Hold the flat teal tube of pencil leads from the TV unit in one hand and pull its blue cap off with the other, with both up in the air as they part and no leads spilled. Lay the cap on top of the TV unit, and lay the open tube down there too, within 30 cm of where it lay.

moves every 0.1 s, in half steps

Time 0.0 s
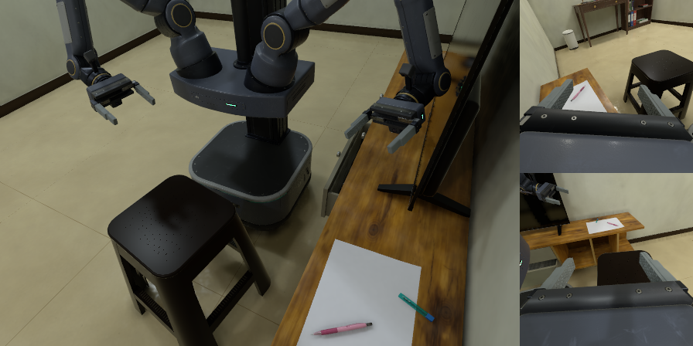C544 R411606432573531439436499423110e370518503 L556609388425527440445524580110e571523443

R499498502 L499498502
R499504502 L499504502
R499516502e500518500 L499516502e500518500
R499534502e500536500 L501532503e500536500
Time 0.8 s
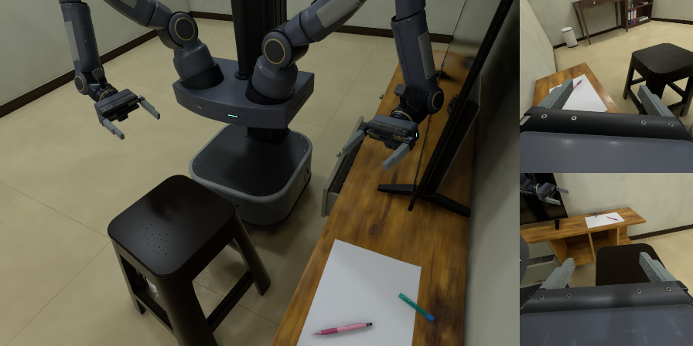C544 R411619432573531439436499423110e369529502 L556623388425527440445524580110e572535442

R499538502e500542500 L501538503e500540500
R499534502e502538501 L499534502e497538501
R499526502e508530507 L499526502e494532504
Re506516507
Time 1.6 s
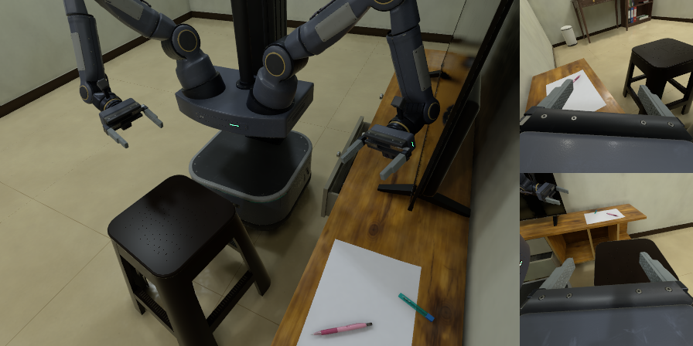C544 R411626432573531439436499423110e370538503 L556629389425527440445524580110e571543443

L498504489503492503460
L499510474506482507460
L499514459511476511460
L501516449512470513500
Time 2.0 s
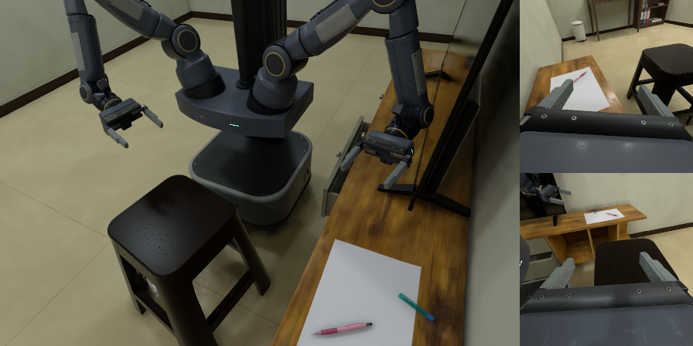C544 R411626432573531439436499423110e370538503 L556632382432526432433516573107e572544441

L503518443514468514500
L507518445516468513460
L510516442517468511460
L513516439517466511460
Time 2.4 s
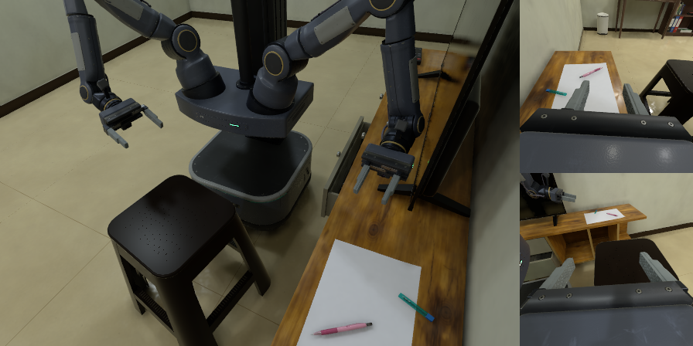C544 R411626432573531439436499423110e370538503 L557635371445529422419503558056e571546438

L513518439517468511500
L515518439517468511500
L517518440518468509500
L518518438520468508500
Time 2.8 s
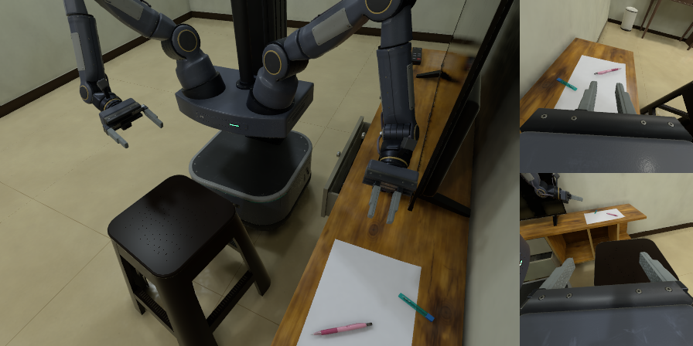C544 R411626432573531439436499423110e370538503 L561640356464537415407488535030e569547434

L519518441520468508500
L520520443521468506500
L522520444522470504500
L521520446522470504500
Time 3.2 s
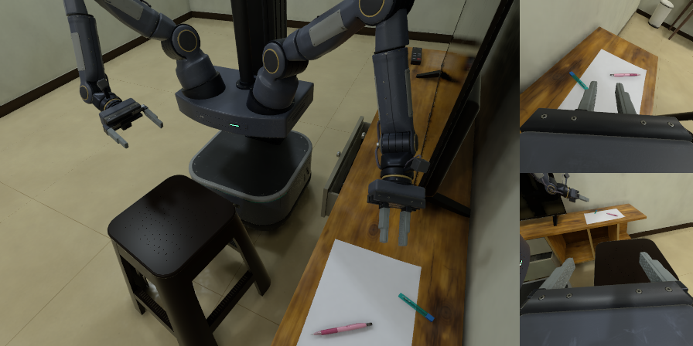C544 R411626432573531439436499423110e370538503 L564644344479548415403481513030e565547430

L522520449520468504500
L522522450521468502500
L521524457522470500500
L522524459522468498500
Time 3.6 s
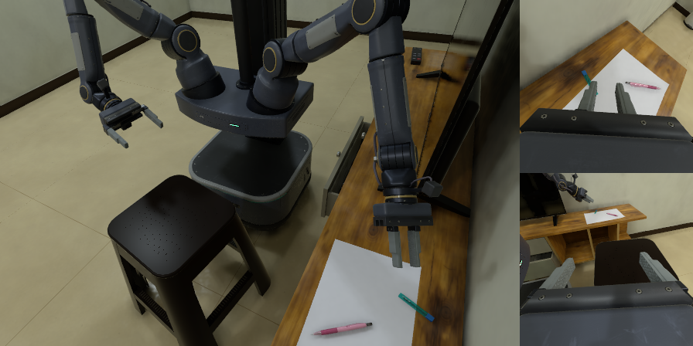C544 R411626432573531439436499423110e370538503 L570650332499562422403479485030e561550424

L520524465522468498500
L518524466522468498500
L519526473523470496500
L517526479521470495500
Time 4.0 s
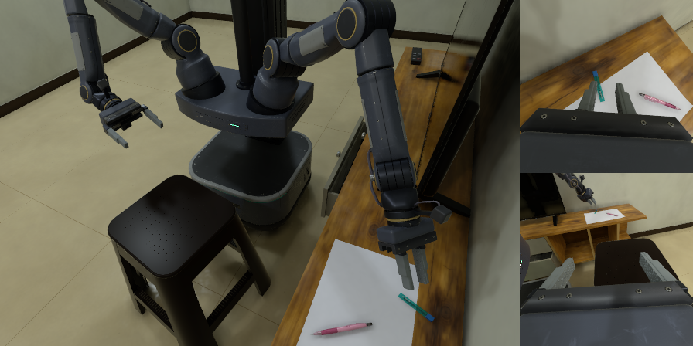C544 R411626432573531439436499423110e370538503 L574656326516574435409485460030e552553415

L515528484521468495500
L511528487520468493500e445534459
L511526494517470494500e457536466
L510522497516474493500
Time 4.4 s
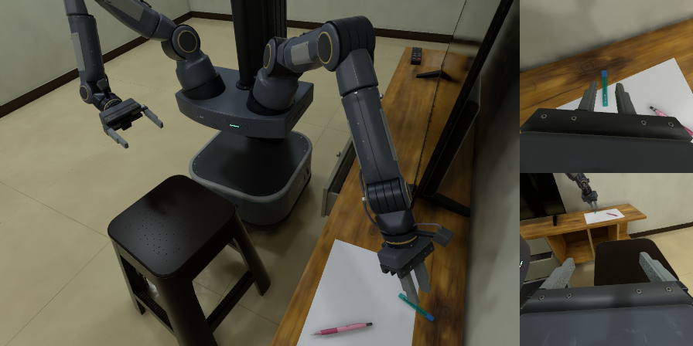C544 R411626432573531439436499423110e370538503 L576662323531581450419494442030e542560407

L504516500510480495500
L501512503508488497500
L501504503503494497500
hold
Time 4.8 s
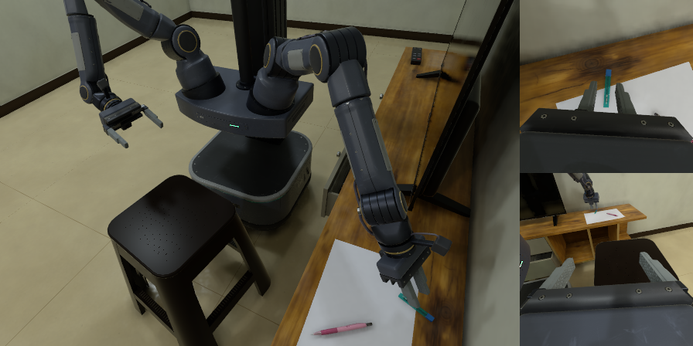C544 R411626432573531439436499423110e370538503 L576665323538583458426500433030e537564404

L499498502500500500500
hold
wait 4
L501496503
hold
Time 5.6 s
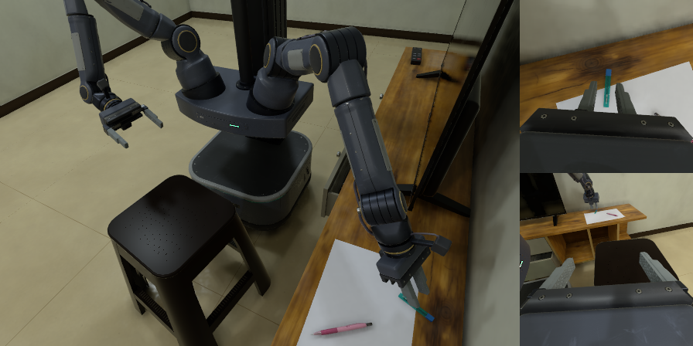C544 R411626432573531439436499423110e370538503 L576665324538583458426500433030e537564404

hold
hold
L491510507
L482522512
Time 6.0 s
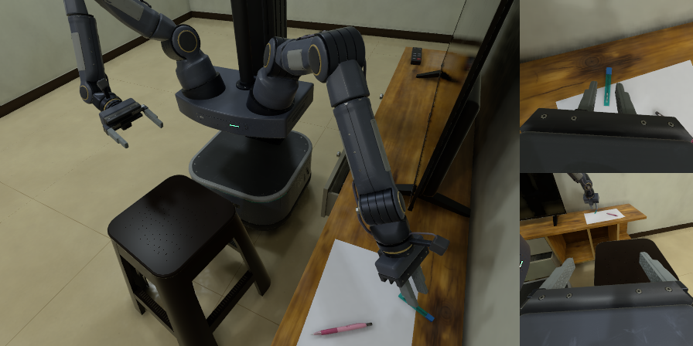C544 R411626432573531439436499423110e370538503 L576666324538583458426500433030e537564404

L483528511
L491524505
L497516503
L500508500
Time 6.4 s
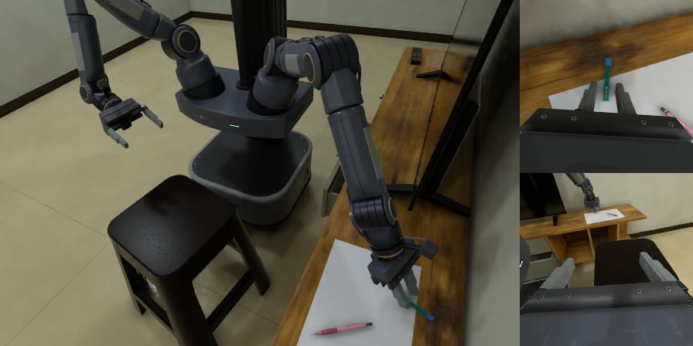C544 R411626432573531439436499423110e370538503 L574671325538583459426500433030e534566402

L500502500
hold
L499496502499500502470
hold
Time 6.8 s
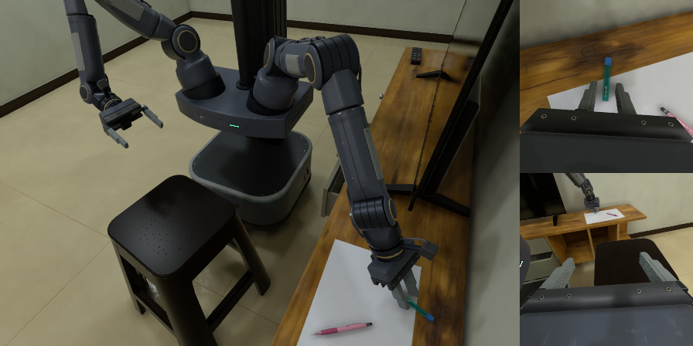C544 R411626432573531439436499423110e370538503 L574672325537583458426500433030e534567402

hold
hold
hold
hold
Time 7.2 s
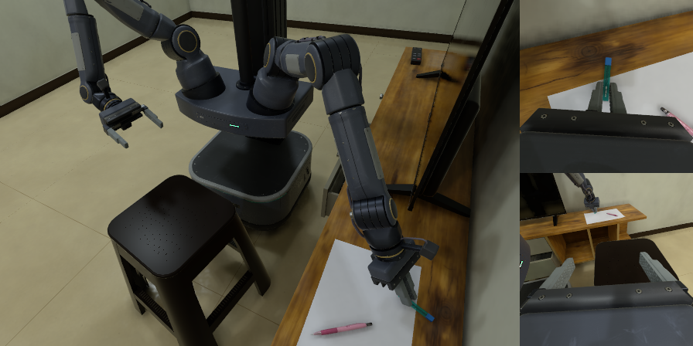C544 R411626432573531439436499423110e370538503 L574672325537583458426500433010e535567402

hold
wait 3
R512502492499496504460 L500480500499504497500
R526506482500492506460 L497464501499510497500
R538506474499488508460 L493460502499522497500
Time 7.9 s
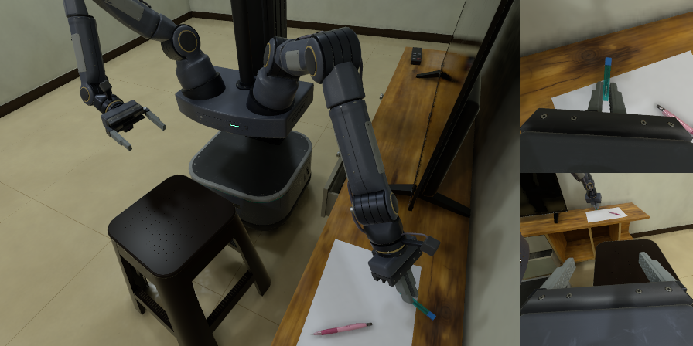C544 R414626430574532441438497421108e371538501 L573668325537582457423500436010e535564403

R545506466497486512460 L490466505497534497500
R547504462497486512460 L482474508495538496500
R545504462499486513460 L474476511495540496500
R545504462499486513469 L470476516497540497500
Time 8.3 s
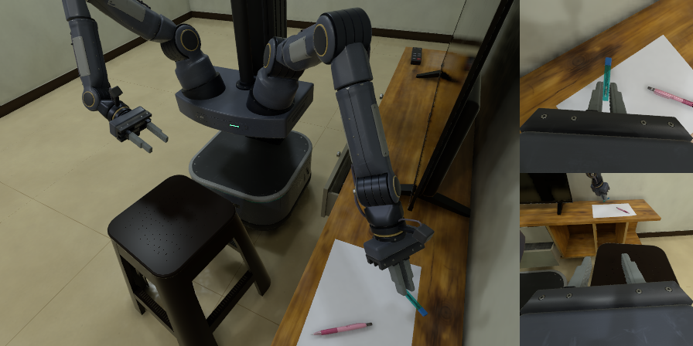C544 R424628421577539450449490415043e374539494 L569662327524580445408502462010e540556408

R545502462498488510500 L466478521497538497500
R545502462498488510500 L460482525495538496500
R545502462498488510500 L455484527495538496500
R545502462497486512500 L451484532497538497500
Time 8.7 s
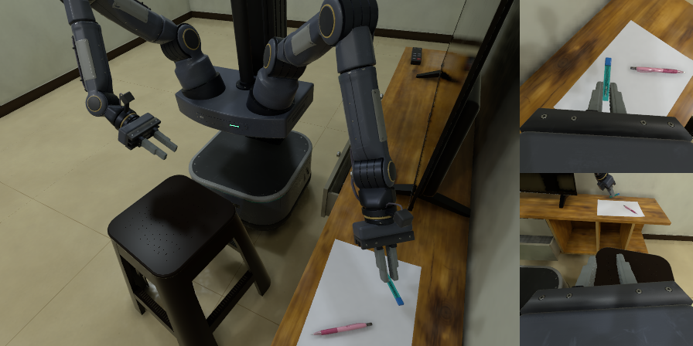C544 R434629412578544457458486410033e379540485 L560658332510578438401504489010e543550413

R542502463497486512500 L448486533498538495500
R543502461497488512500 L442488538496540494500
R543502461500488511500 L440488539497540497500e503478519
R545502462500486511500 L440488543497538497500e509480521
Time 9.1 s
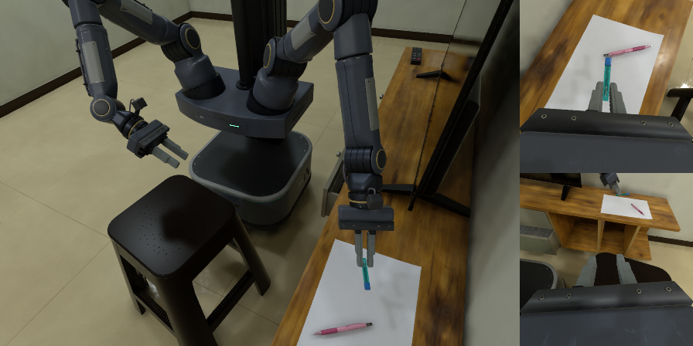C544 R444629404578551464469482407033e386541477 L548656340494576436402508518010e543545417

R545502462498486510500 L438490544497538497500e506482517
R543502461497488512500 L435492545495538496500e499482514
R543502461497488512500 L432492547495540496500
R545504462497486512500 L431492550497540497500
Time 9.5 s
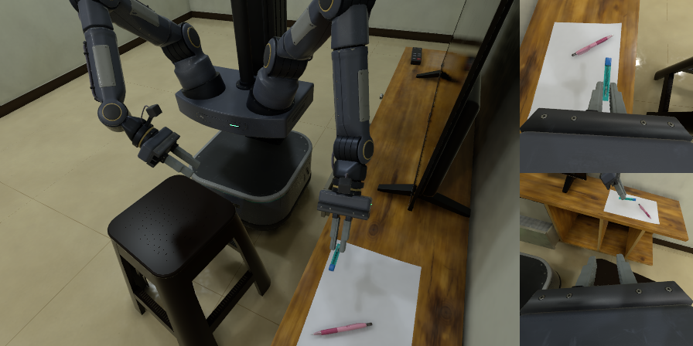C544 R452630396577556471479479405033e396543469 L536654348481575436410511541010e543540421

R544506464497486512500 L431492550498538495500
R546508464497486512500 L434492549496538494500
R546510464499484513500 L431492550495540496500
R545512466499484513500 L431492550497540497500
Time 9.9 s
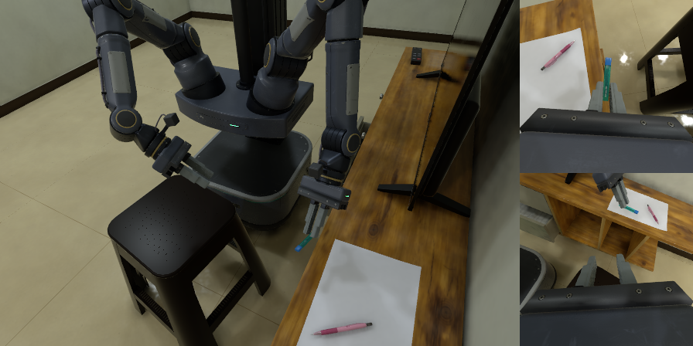C544 R463633387574564480493477403033e407546461 L520653360464574443427516567010e541537423

R545514468497484514500 L430492552497540497500
R543516472497484514500 L433492551498540495500
R540518475497484514500 L438492549498538495500
R538522480497484514500 L438492549497538497500
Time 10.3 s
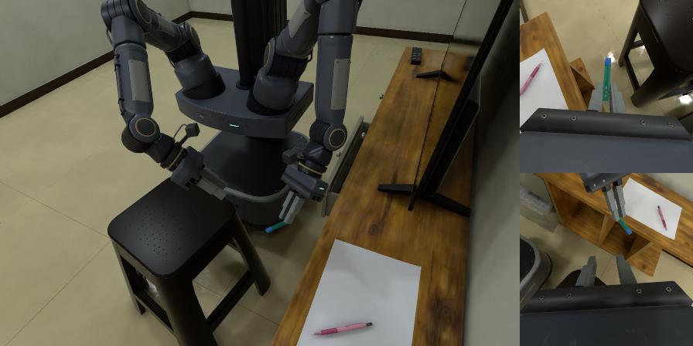C544 R473637381569571488508475403033e418552454 L506651370452575454450520584010e540535425

R536524484499484513500 L441492548497538497500
R532524489499486513500 L446490544497536497500
R526524493498488510500 L456490536497530497500
R518518498497492507500 L468492526497522497500
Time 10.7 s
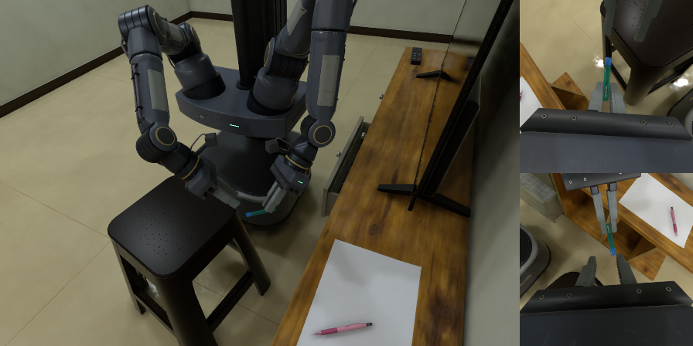C544 R479642379564576494520476405033e427559450 L496650378444575465472523593010e538533427

R511514500498494506500 L478494517499516497500
L489496511500510500500
hold
R499498502500500500500
hold
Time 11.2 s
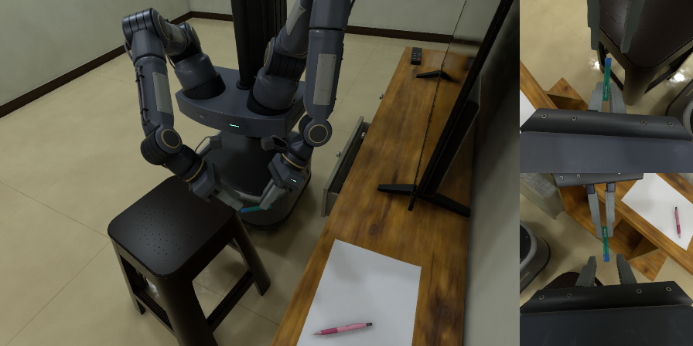C544 R480643378563578495522476405033e429561449 L494650380442575468478523595010e537533427

R502502501
R513514501
R523528501499500502500
R522524500
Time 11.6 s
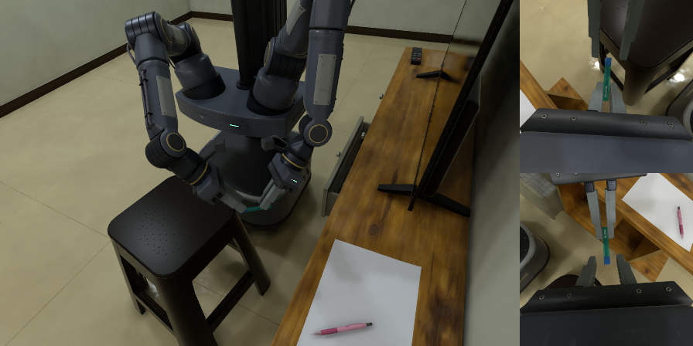C544 R483647378562578495522476405033e431563448 L494650380442575468478523595010e537533427

R513512501
R504504501
hold
hold
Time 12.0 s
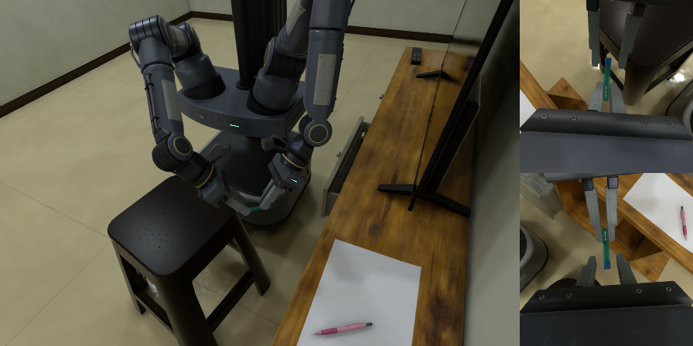C544 R484649378562578495522476405033e432564448 L494650380442575468478523595010e537533427

R499498502500500500466
hold
hold
hold
hold
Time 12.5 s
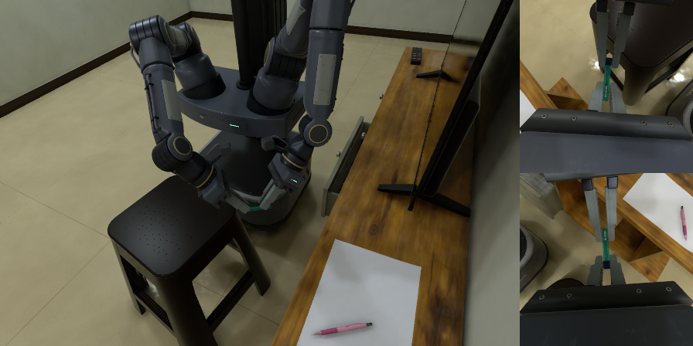C544 R484649378562578495522476405011e432564448 L494650380442575468478523595010e537533427

hold
L500498500498498499500
hold
hold
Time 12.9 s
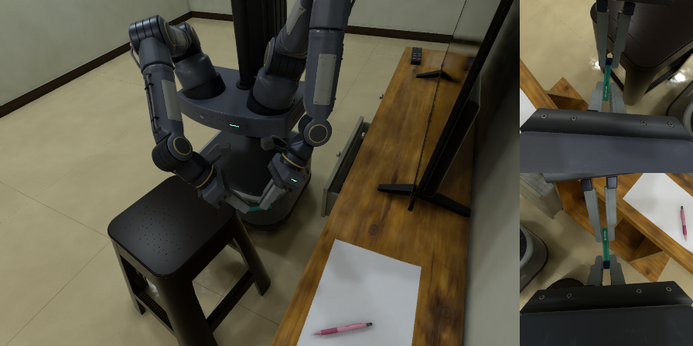C544 R484649378562578495522476406011e432564448 L494650380443575468478524595010e537533427

R496498500
R489496500
R484496498
R480496496
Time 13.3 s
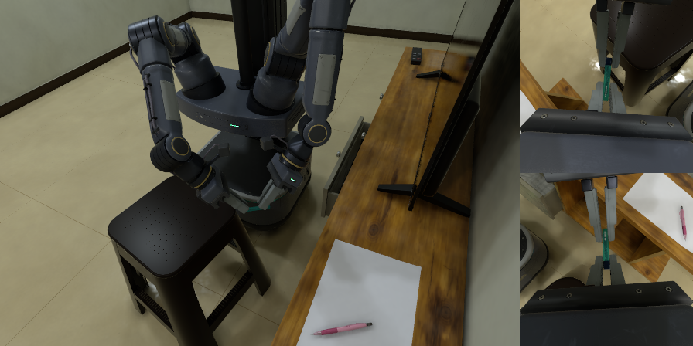C544 R483649378563578495522476406011e431565448 L493649380442575468478524595010e537533427

R472496495
R465496495
R474494496
R480496496
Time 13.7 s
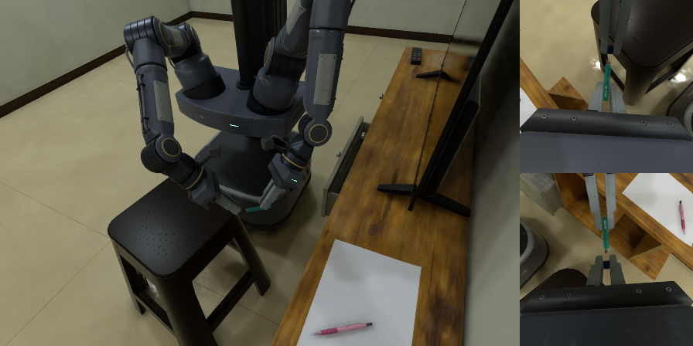C544 R478648377562578495522476405011e429565448 L494649380443575467477524594010e537533427

R487496499
hold
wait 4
R501498503
hold
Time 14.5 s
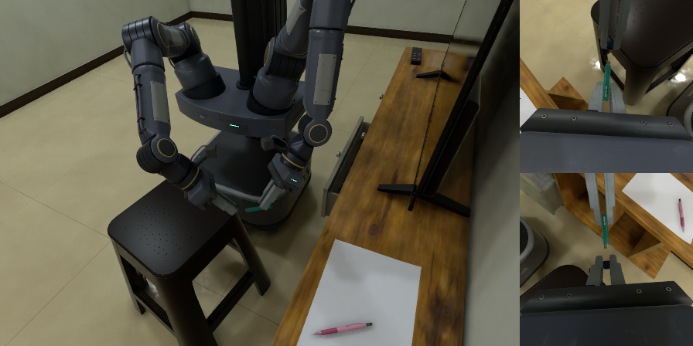C544 R476648377562578495522476405011e428565448 L494650380443575467478524594010e537533427

hold
R499496502
hold
R503500503500502500500 L503498503
R523506502503508499500 L524504505502492501500
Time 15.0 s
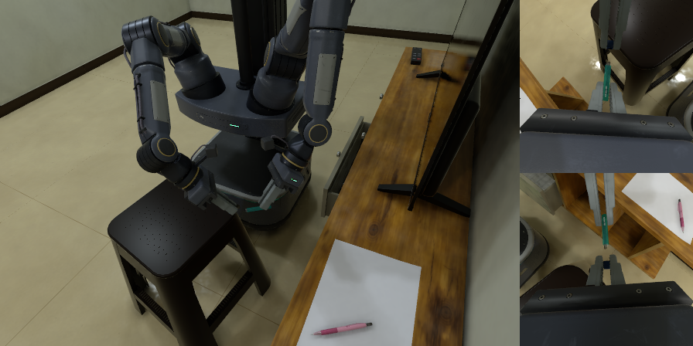C544 R476648377562578495522476405011e428564448 L494650380443575467478524594010e537533427

R547512501503516497500 L548510508506484502500
R572516502506522496500 L575516512507476503500
R587518502507528494500 L592518517510472502500
R597520504509530495500 L602516519510470502500
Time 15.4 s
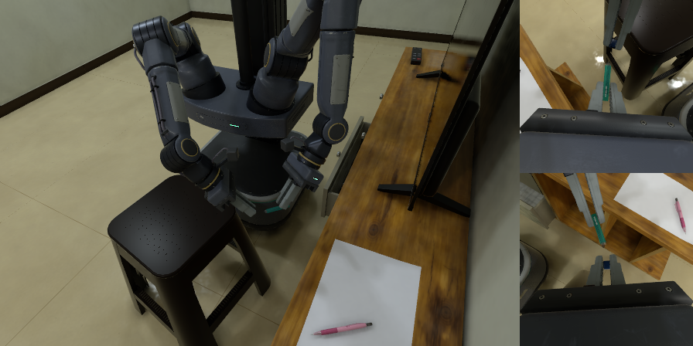C544 R488651377563577490510480403011e435565448 L506652382446576463465520592010e542533428

R597518504507530494500 L603514517510470502500
R595516503506528496500 L603514517508470501500
R595516503506528496500e575518510 L603514517508470501500
R595518503507528494500 L602516519509470504500
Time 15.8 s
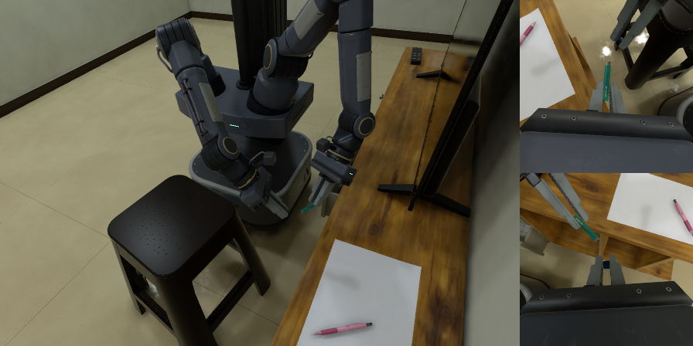C544 R511656377562576480485486402011e449568450 L531656386455578457443512581010e547535430

R595518503507528494500 L602518519509470504500
R591522503509530495500 L599522517510468502500
R591526503509532495500 L597524516510466502500
R578532503507532494500 L585528514510466502500
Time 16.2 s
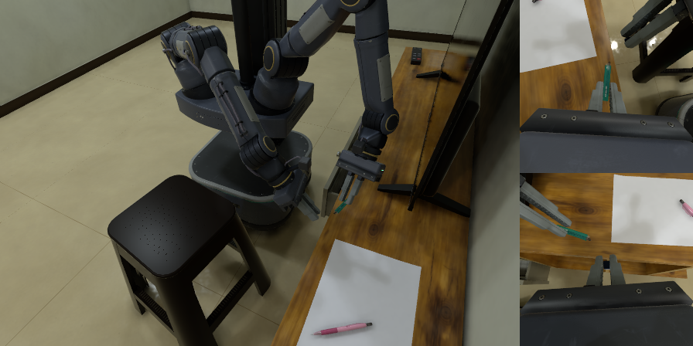C544 R529660378560575472466492406011e465575454 L550660389462580454427505568010e553539428

R566532502507532492500 L570530512510466502500
R545530500507528494500 L549530511508472501500
R530526501504522495500 L534526507506478500500
R515524500 L518524503504488500500
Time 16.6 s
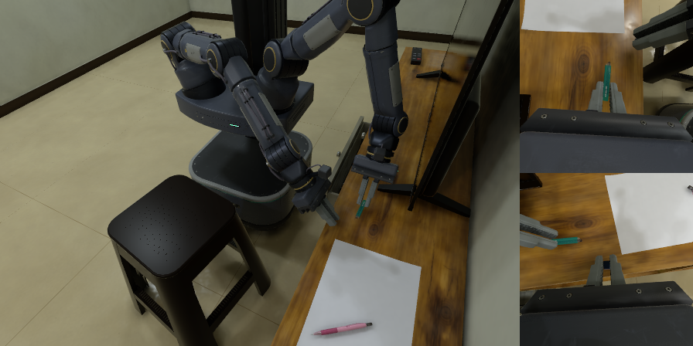C544 R542668378556574463445499416011e475584458 L564668391472583452413500549010e557544426

R508522501 L510520502
R502514501500500500500 L504516501
R499508502 L501508503
hold
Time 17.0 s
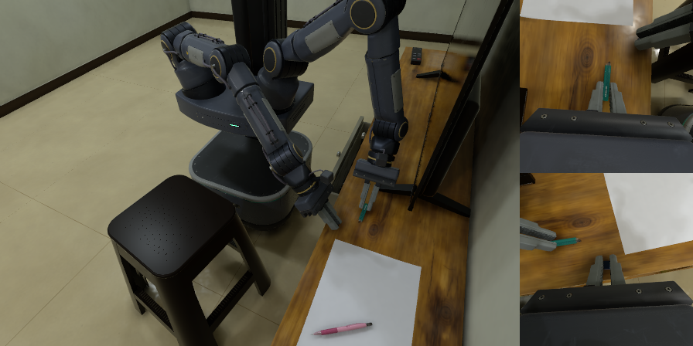C544 R543671378556574462444500417011e476588458 L565671391473583452412499548010e558547424

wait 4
L497498501
hold
hold
hold
R501498503500500500515 L499498502500500500516
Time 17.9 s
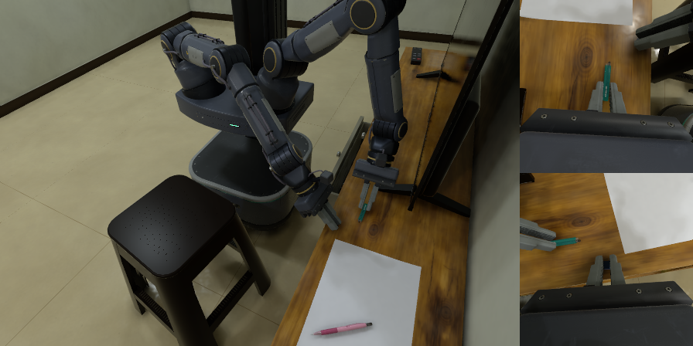C544 R543672378556574462444500417011e476588458 L565671391473583452412499548010e558547424

hold
R499498502
hold
hold
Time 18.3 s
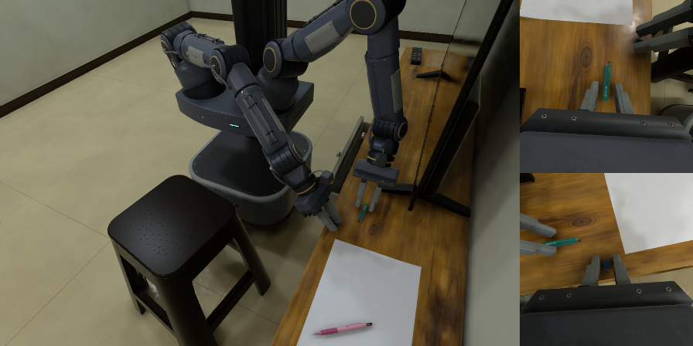C544 R543672378556574462444500417026e476588458 L565671392473584452412499548026e558547424

hold
R496482505 L500480504
R488452508 L505450510
R479424515500500500524 L510422519498500499524
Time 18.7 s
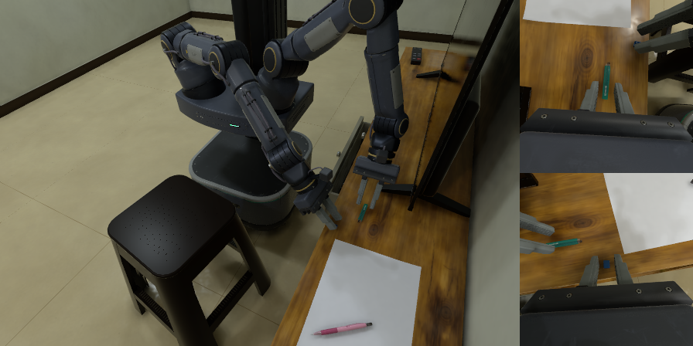C544 R543670378556574462444500417026e476583458 L565669392473584452412499548026e557543427

R466416526 L516410530
R464426527500500500540 L517420533500500500540
R471442519500500500537 L512440524499500502540
R482464512 L507462516499500502531
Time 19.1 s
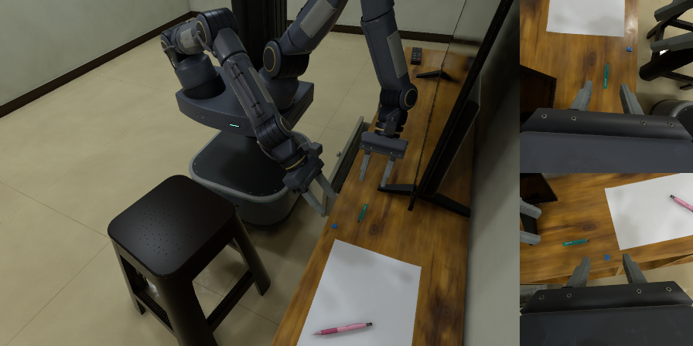C544 R536652383556574462444500417061e470564461 L569651398473583451412500548053e552531438

R493484508 L503482508
R499496504
hold
hold
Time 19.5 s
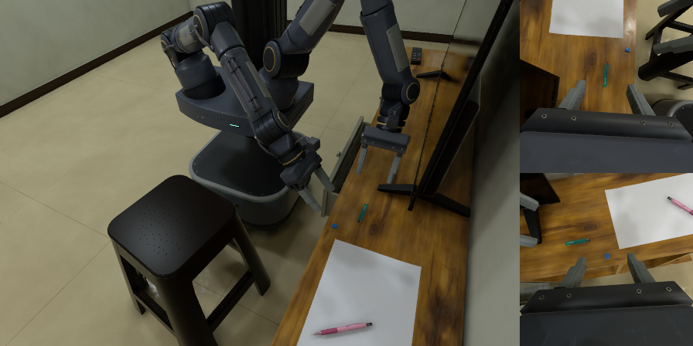C544 R535651383556574462444500417069e470562461 L569649399473583451412499548070e552530440

hold
hold
hold
hold
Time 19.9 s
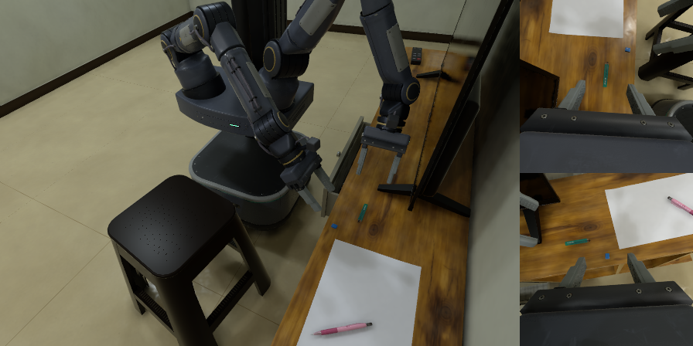C544 R535651383556574463444500417069e470562461 L569649399473583451412499548070e552530439

hold
hold
hold
hold
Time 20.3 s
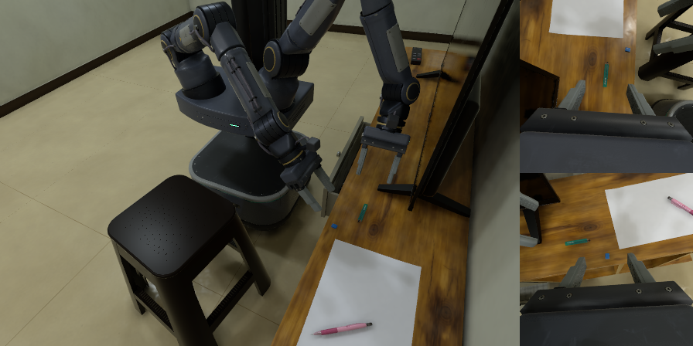C544 R535651383556574463444500417069e470562461 L569649399473583451412499548070e552530439

done
